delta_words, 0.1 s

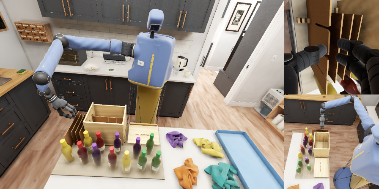R -491 799 726, 50 86 0, 86 -50 -1, 17, tips 0 -21 177, 15 19 178, -15 19 178. Base. Camera 1016, 5 59 80, 100 -9 0

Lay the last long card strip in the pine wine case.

R right 4 down 7 tipaway 0 open 1t500500500i500500500m500500500 B500500500
